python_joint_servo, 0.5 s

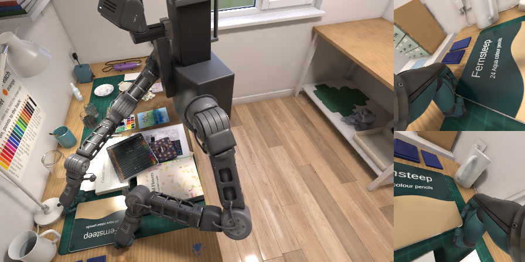R joints 50 1 -60 62 30 -56 20, 622 95 749, -1 0 -100, 84 54 -1, 17, tips 16 24 106, 17 68 108, 6 44 69, -10 40 61. L joints -2 49 -24 124 8 -85 73, 440 323 749, -1 0 -100, -83 -55 1, 19, tips 15 -23 106, 17 -72 108, 6 -44 68, -10 -40 59. Torso joints 364. Base. Camera 257 688 1678, -23 -62 -75, -92 40 -5
right.servo_j([0.868, 0.017, -1.047, 1.081, 0.527, -0.986, 0.350])
right.gripper.move(0.017)
right.move_thumb(0.016, 0.024, 0.106)
right.move_index(0.017, 0.068, 0.108)
right.move_middle(0.006, 0.044, 0.069)
right.move_ring(-0.010, 0.040, 0.061)
left.servo_j([-0.028, 0.855, -0.411, 2.158, 0.140, -1.482, 1.276])
left.gripper.move(0.019)
left.move_thumb(0.015, -0.023, 0.106)
left.move_index(0.017, -0.072, 0.108)
left.move_middle(0.006, -0.044, 0.068)
left.move_ring(-0.010, -0.040, 0.059)
torso.move(0.364)
base.move(0.000, 0.000, 0.000)

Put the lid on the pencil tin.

right.servo_j([0.866, 0.018, -1.049, 1.084, 0.526, -0.986, 0.352])
right.gripper.move(0.001)
right.move_thumb(0.017, 0.028, 0.105)
right.move_index(0.018, 0.062, 0.106)
right.move_middle(0.006, 0.044, 0.063)
right.move_ring(-0.010, 0.041, 0.057)
left.servo_j([-0.027, 0.852, -0.416, 2.161, 0.138, -1.483, 1.277])
left.gripper.move(0.004)
left.move_thumb(0.016, -0.027, 0.105)
left.move_index(0.018, -0.065, 0.106)
left.move_middle(0.006, -0.045, 0.063)
left.move_ring(-0.010, -0.042, 0.056)
